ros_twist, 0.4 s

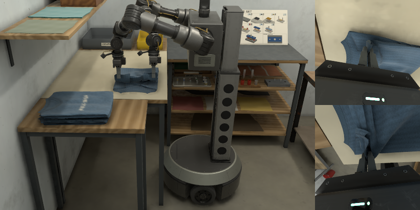R 337 108 71, -1 22 -98, 3 -97 -22, 5. L 545 124 71, 0 -1 -100, 4 -100 1, 5. Base. Camera 209 1938 803, 5 -89 -45, -100 -6 0

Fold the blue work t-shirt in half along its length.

right_twist: {linear: {x: 0.000, y: 0.013, z: -0.020}, angular: {x: 0.00, y: 0.00, z: 0.00}}
right_gripper: {position: 0.000}
left_twist: {linear: {x: -0.001, y: 0.011, z: -0.020}, angular: {x: 0.02, y: 0.01, z: -0.01}}
left_gripper: {position: 0.000}
cmd_vel: {linear: {x: 0.000, y: 0.000}, angular: {z: 0.000}}
